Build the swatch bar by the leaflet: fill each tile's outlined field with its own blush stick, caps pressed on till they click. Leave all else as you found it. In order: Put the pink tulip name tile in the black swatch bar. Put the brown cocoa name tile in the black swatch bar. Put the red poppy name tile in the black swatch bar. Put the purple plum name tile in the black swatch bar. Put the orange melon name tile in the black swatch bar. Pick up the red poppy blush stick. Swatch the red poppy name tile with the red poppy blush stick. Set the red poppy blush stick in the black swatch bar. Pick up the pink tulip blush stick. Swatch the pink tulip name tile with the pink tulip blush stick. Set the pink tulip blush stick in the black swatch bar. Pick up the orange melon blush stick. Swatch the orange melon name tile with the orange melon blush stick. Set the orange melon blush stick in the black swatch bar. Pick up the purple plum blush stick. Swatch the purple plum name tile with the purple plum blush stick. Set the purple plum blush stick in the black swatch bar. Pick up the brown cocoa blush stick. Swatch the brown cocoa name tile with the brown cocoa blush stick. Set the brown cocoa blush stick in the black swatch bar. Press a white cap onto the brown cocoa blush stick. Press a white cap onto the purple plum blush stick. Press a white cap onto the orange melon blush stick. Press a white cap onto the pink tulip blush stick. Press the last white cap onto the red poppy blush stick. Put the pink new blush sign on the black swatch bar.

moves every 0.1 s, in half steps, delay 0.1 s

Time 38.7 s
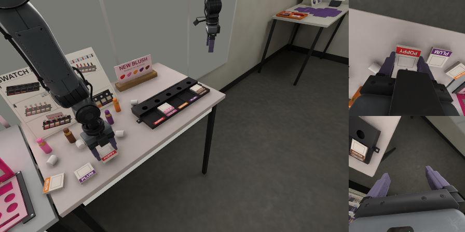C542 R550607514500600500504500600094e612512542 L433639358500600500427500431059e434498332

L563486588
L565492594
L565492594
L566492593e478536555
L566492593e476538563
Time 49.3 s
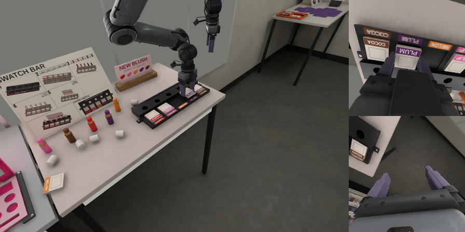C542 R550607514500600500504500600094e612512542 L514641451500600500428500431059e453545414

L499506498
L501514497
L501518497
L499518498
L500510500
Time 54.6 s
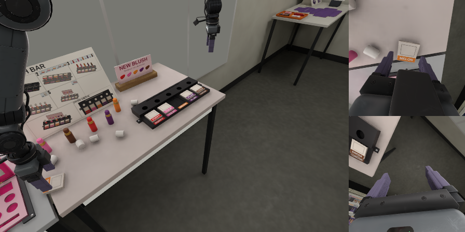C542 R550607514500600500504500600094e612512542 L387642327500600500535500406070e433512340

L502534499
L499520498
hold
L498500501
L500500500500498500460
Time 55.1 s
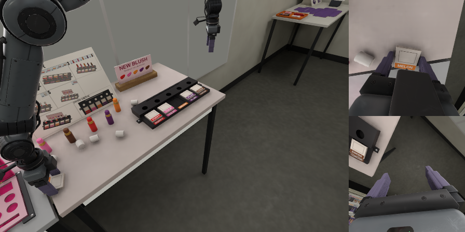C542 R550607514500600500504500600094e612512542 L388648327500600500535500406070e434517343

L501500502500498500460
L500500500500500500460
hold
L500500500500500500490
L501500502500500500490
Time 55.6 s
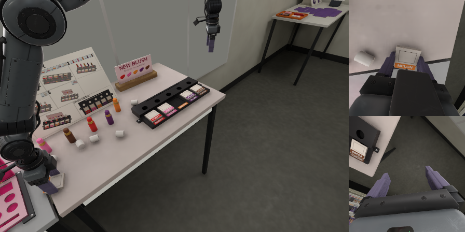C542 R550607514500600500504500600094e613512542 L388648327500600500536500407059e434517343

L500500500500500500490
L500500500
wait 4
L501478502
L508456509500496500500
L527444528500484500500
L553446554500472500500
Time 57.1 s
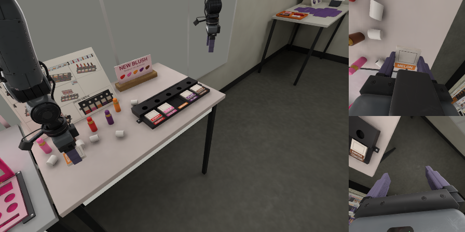C542 R550607514500600500504500600094e613512542 L411630349499600499569500428059e437492327

L584480586502458499500
L584486586502458499500
L584490586500456500500
L584494586500456500500
L584496586501456497500
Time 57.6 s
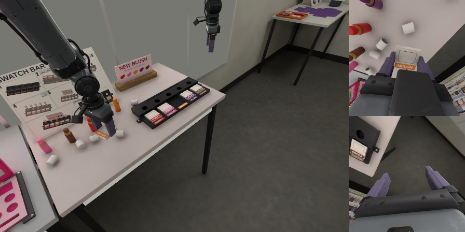C542 R550607514500600500504500600094e612512542 L434625373499600500593500463059e435495330

L585500585501456497500e477544546
L585502585500456500500e475550557
L582502588500456500500e477558564
L585504585500456500500e483568573
L585508585500456500500e487574584
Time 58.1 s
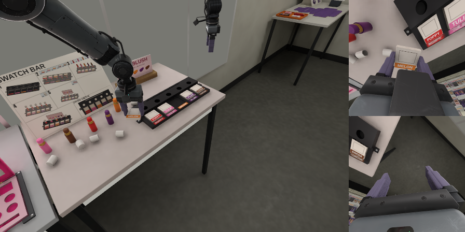C542 R550607514500600500504500600094e612512542 L458626397500600500600500504059e430510346

L584512586500456500500
L581514586500458500500
L584518584499458498500
L584520584499456498500e529580605
L582522583500456500500e540574603
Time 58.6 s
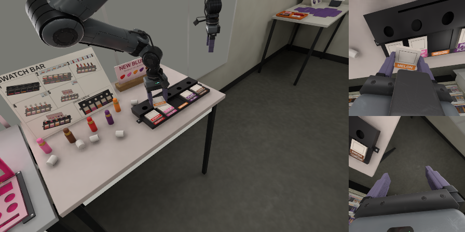C542 R550607514500600500504500600094e612512542 L482630420501600500590500544059e434533373

L574528579501460502500e550566589
L566536567500466500500e554556570
L539542539500478500500e538536537
L514540515e519518511
L501524502e504506500
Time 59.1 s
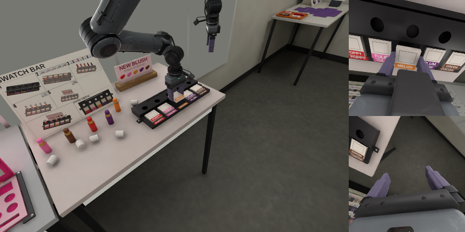C542 R550607514500600500504500600094e612512542 L499641437500600500573500569059e445546389

L500506500
hold
hold
L501504497500498500500
L500510496
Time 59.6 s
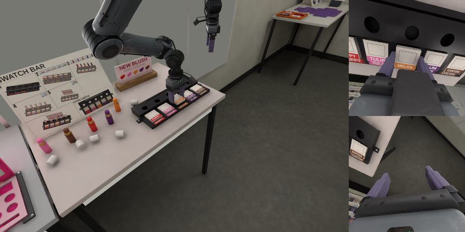C542 R550607514500600500504500600094e613512542 L499642437500600500573500569059e445546389

L500516496
L500518500
L501510502
hold
L501508502503500498500
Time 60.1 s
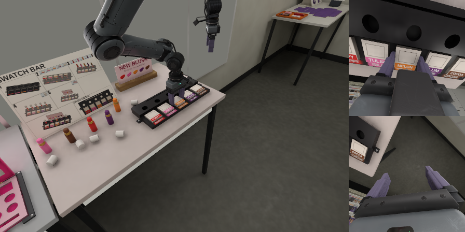C542 R550607514500600500504500600094e612512542 L499644436499600499572501569059e446547389

hold
hold
L501500502
L501494502
L501494502
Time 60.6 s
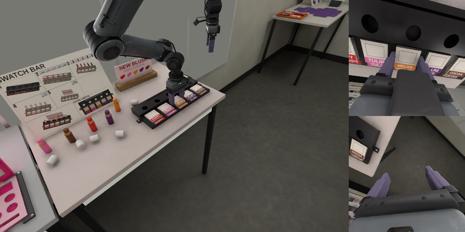C542 R550607514500600500504500600094e613512542 L499644436500600500572499569059e446547388

L502498503
L502506503
L501510502
hold
L503504501
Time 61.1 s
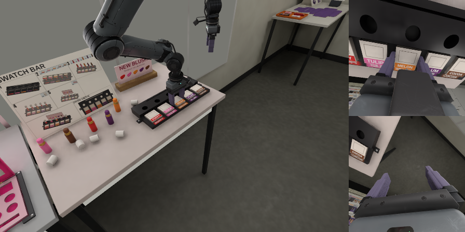C542 R550607514500600500504500600094e612512542 L499645437500600500572500569059e446547388

hold
hold
L503500501500500500511
hold
hold
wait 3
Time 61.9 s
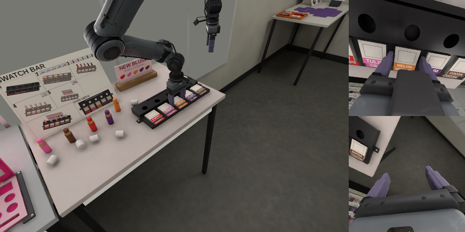C542 R550607514500600500504500600094e613512542 L500645437500600500572500569070e446547388

hold
hold
L494478499
L487456494500504500478
L458448482500520500500e460462483
L426450466500534500500e443440463
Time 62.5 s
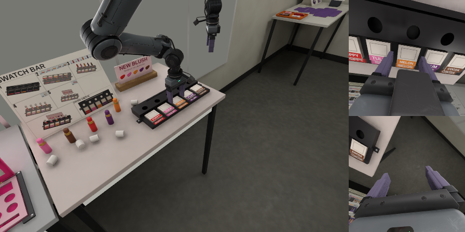C542 R550607514500600500504500600094e613512542 L495637435500600501577499564070e442543386

L402462454500544500500e441430441
L394476449500550500500e448426429
L391482449500550500500
L389482450500550500500
L389482450500552500500
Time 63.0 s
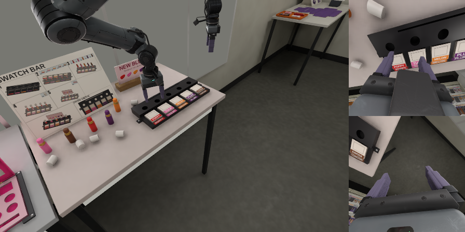C542 R550607514500600500504500600094e613512542 L466629422501600500597499523053e428523367

L389482450500552500500
L388482448500552500500
L388482448500552500500
L389480450500552500500e499448458
L389480450501552502500
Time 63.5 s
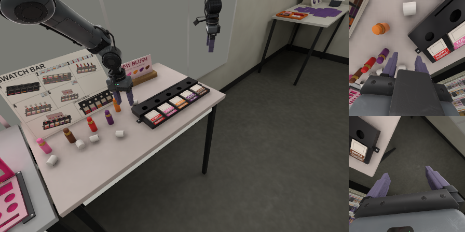C542 R550607514500600500504500600094e613512542 L434624408501600500596499473048e426507351

L389482450501550502500
L391484449498550501500
L395490451498550501500
L406500458500544500500
L442522473500528500500
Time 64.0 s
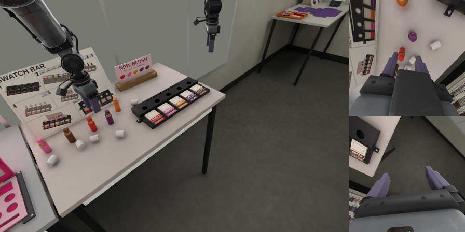C542 R550607514500600500504500600094e613512542 L405621395501600500574499432048e427501345

L475536490501512502500
L496526498
L499508498
hold
hold
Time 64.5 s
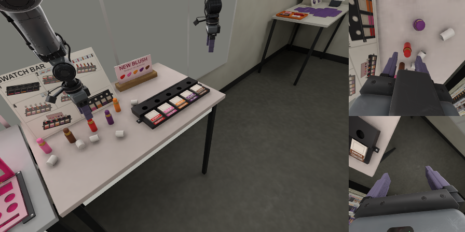C542 R550607514500600500504500600094e612512542 L401626393500600500570500429048e427503347

hold
hold
L502520499500502500500
L504540500
L504554500
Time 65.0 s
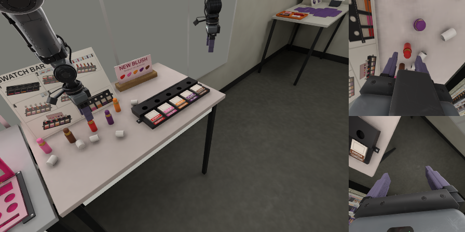C542 R550607514500600500504500600094e612512542 L402630393500600500569500428048e426505349

L502556499498500501500e494526535
L502550499e496526531
L498538501500500500500
L501522497
hold
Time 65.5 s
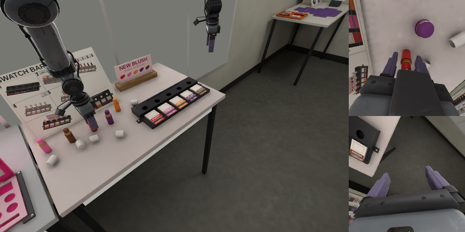C542 R550607514500600500504500600094e612512542 L402642393501600500569499428048e426512356

hold
L500500500500500500460
L500500500500500500460
L500500500500500500460
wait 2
L500500500500500500462
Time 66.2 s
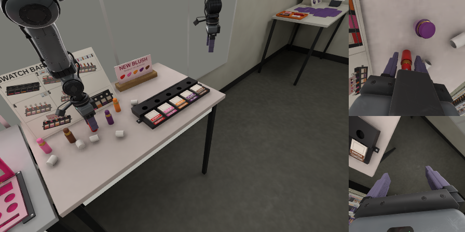C542 R550607514500600500504500600094e613512542 L402642393500600500569499428031e426512356

hold
hold
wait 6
R486500478492502503460 L500478500
R470502450484506505460 L500450500
R452502421475510509460 L499418498502500499500
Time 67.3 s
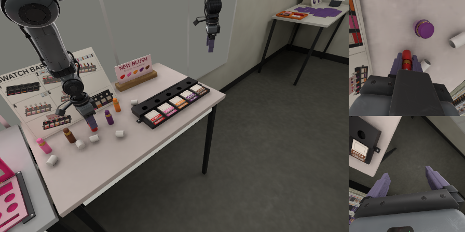C542 R548607511499600496505504600094e611514542 L402639393500600500569500428026e426509353

R436502401464512511460 L509402499506500494500
R429500389461512513470 L539416506523500476500
R428498384459514514500 L571438511540502458500
R427496383459514514500 L587450511549502450500
R426494384459514514500e472544478 L589452512551500446500
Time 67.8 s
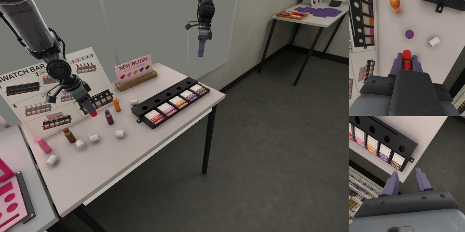C542 R529607482485592464514538591046e602525539 L413617394522596520569500427026e431497337

R424490385460516516500e474546474 L586450512553500445500
R423488388459516517500 L587448511554500447500
R423482388457518518500 L586448509552502448500
R423476390457518518500 L583446507552502448500
R420470394455520519500 L581444505551500446500
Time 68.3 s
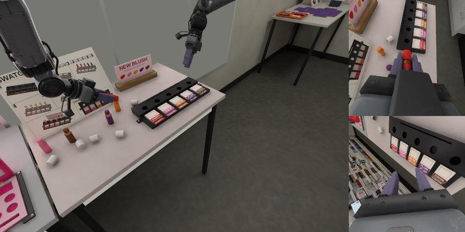C542 R507603450465568435518573566046e595540529 L437603397561554557568500427026e433497333

R418466398454522520500 L583446507549500447500
R416464402452524521500 L586454519543500456500
R415464407452526521500 L585464533533500467500
R421468420453528523500 L568480535519500481500
R429474437457528522500 L544494531506500491500
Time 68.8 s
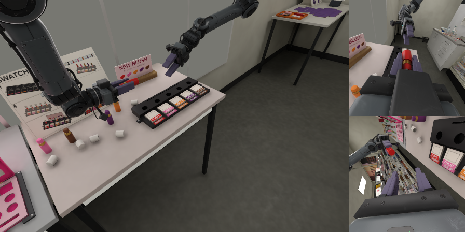C542 R484594423440526424510596524046e590558507 L460591403573502568568500427026e436507333

R444482453466524517500 L521498518
R461488468474518512500 L506500506
R480496484487510506500
hold
hold
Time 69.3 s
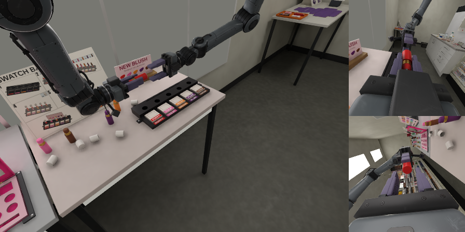C542 R473590414427500432501600500046e589564493 L464590406573500568568500427026e436508333

hold
R489500490
R478500481499500503500
R472500475
R471502473
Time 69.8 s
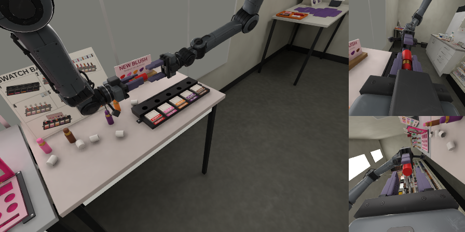C542 R469590411427499432499600500046e584565490 L464590406573500568568500427026e436508333

R475502476
R480500480
R488500489
hold
hold
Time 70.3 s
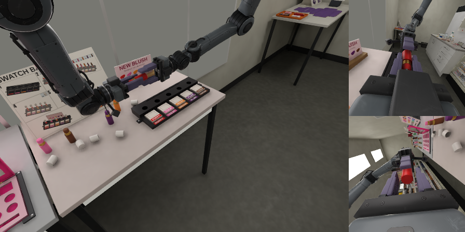C542 R464590406427499432499600499046e580565486 L464590406573500568568500427026e436508333

R501500502500498500460
R500500500500498500460
R500500500500500500460
hold
R500500500500500500464
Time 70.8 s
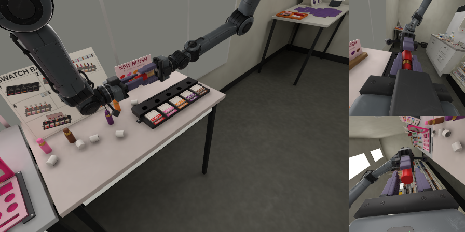C542 R464590406427499431499600500029e579565487 L464590406573500568568500427026e436508333

L500500500
hold
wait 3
L500500500500500500520
hold
hold
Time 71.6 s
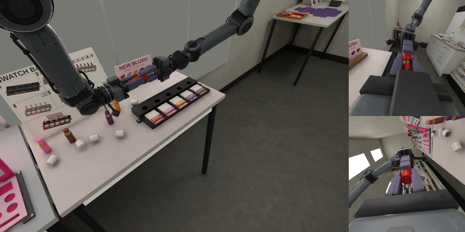C542 R464590406427499431499600500026e579565487 L464590406573500568568500427027e436508333

hold
hold
hold
L494500494
L481500481
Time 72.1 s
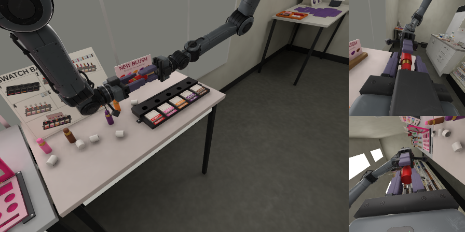C542 R464590406427499431499600500026e579565487 L463590405573500568568500427046e436507333

R503506501505500497500 L466500465
R504518502511500488500 L454500454
R506534506521500477500 L452502455
R508548509532500468500 L463502464
R512560511540500458500 L477500479
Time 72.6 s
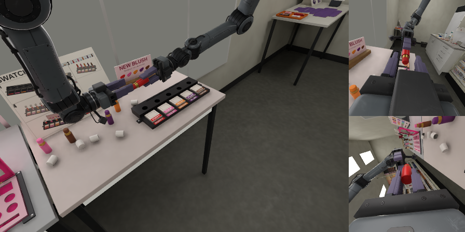C542 R465598407429522433516598515026e579564490 L452590395573500568568500427046e436507333

R515566512544500453500
R516566514545500455500
R518564517545500452500
R519566519544500453500
R516566518540500458500
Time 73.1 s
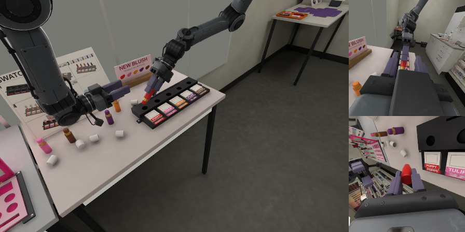C542 R470616412451574454554567550026e566561490 L451590394573500568568500427046e436507333

R513562513530500469500
R507550507518500484500
R504534502
hold
hold
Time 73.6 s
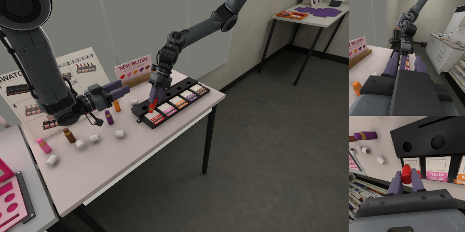C542 R472628413463587466563550559026e559559485 L451590394573500568568500427046e436507333

hold
hold
R493506493
R486512485
R487514487 L499500498
R493516493
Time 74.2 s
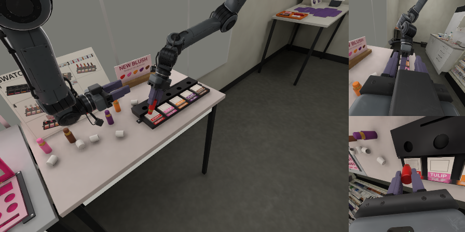C542 R470630411463586466563550559026e557559482 L451590394573500568568500427046e436507333

R505510492
R515502490
R533502510
R540502534
R522502534
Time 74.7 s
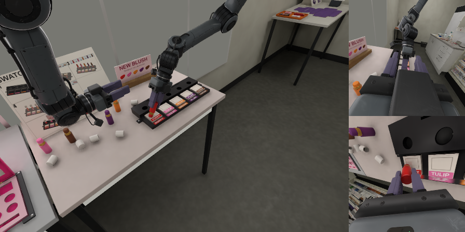C542 R474631412463586466563551559026e562560486 L451590393573500568568500427046e436507333

R495502522501500497500
R483502518
R481502515
R470502491
R461502468
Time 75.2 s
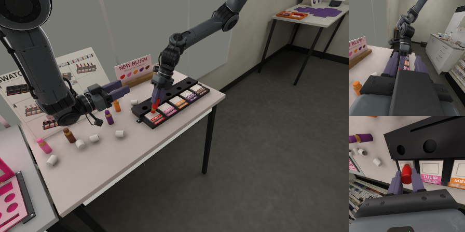C542 R472631416464587466563550559026e559559486 L451591394573500568568500427046e436507333

R476502466
R504502476
R518502484
R521502489
R531502511
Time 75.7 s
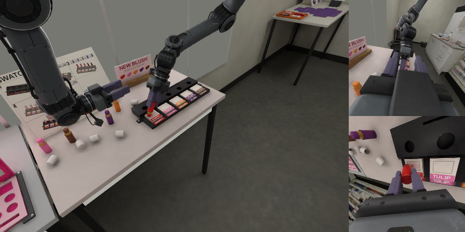C542 R470631410463587466563550559026e557559482 L451590394573500568568500427046e436507333

R539502532
R522502534
R498502523
R485502517
R480502513
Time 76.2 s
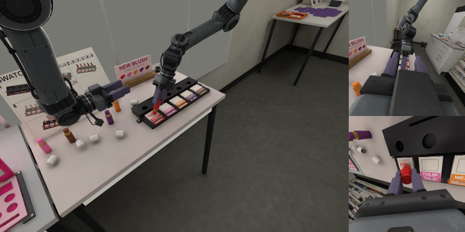C542 R475631416464586465563550559026e561560487 L451590394573500568568500427046e436507333

R469502492
R459502469
R477502465
R504502476
R518502484
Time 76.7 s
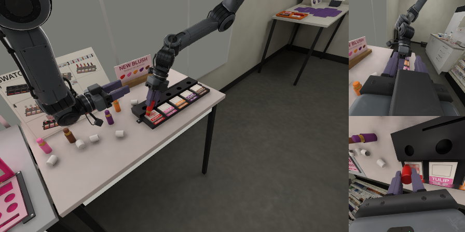C542 R468631412464587466563550559026e556558482 L451590394573500568568500427046e436507333

R521502489
R530502509
R539502532
R523502535
R496502524
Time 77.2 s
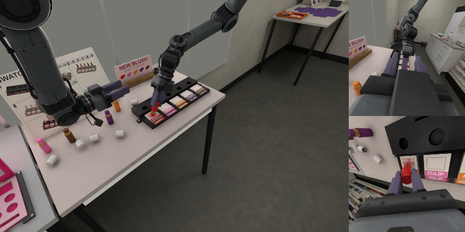C542 R476631414463586466563550559026e562560487 L451590394573500568568500427046e436507333

R482502516
R480502513
R469502492
R461502468
R477502465
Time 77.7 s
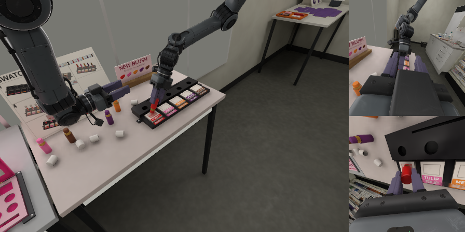C542 R470631415464587466563550559026e556558484 L451591394573500568568500427046e436507333

R504502476
R518502484
R521502489
R530502509
R538502533e541510531
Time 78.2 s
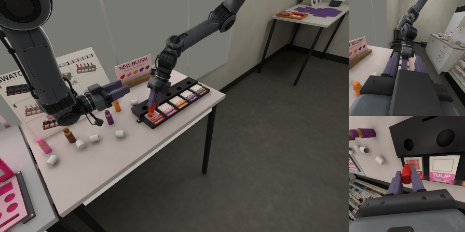C542 R472631410463587466563550559026e559559484 L451590394573500568568500427046e436507333

R523502535
R498502523
R482502516
R478502514
R469502492
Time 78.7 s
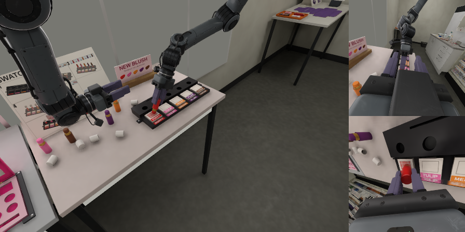C542 R473631417464587465563550559026e561559487 L451590394573500568568500427046e436507333

R462502470
R478502466
R502502477
R508502490
R503500498
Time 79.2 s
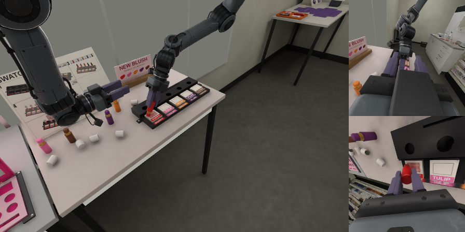C542 R469631411463587466563550559026e556559482 L451590394573500568568500427046e436507333

R502486499
R503468501
R504448507
R509438513
R510446512
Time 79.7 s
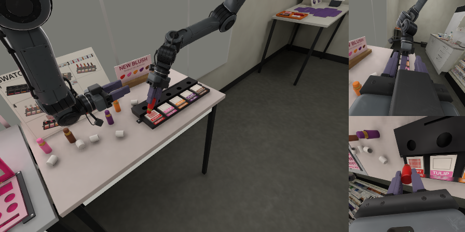C542 R471622412463587466563550559026e558559485 L451590394573500568568500427046e436507333

R507464507
R504482502
hold
R500500500
hold
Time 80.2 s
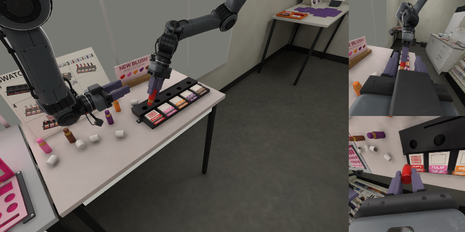C542 R472616414464587466564550559026e559559486 L451590394573500568568500427046e436507333

R499498498498500501500
R495490496490500511500
R492478491480500520500
R487464487467500533500
R481450481455500545500
R481442481451500553500
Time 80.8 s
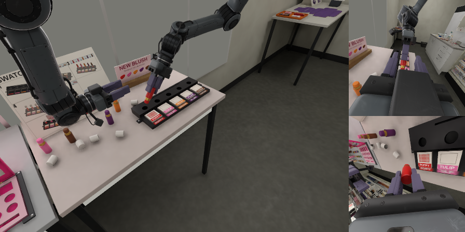C542 R469609411448570451552571547026e569561493 L451590394573500568568500427046e436507333

R479438482449500554500
R480438484451500553500
R484442486453500549500
R490454492463502538500
R493470497474502526500
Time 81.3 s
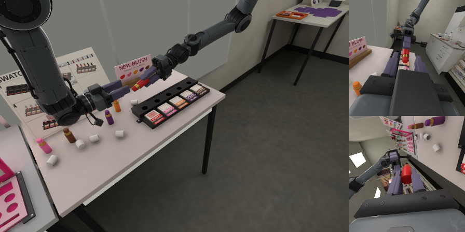C542 R465593407428512432509599508026e579564489 L451590394573500568568500427046e436507333

R496486498487500513500
R499496498
hold
hold
hold
L514500515
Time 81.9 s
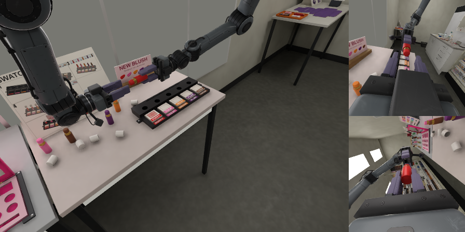C542 R464590406427500431500600500026e579565488 L451590394573500568568500427046e436507333

L528500529
L540500541502502499500
L545498545
L539498539
L532500527
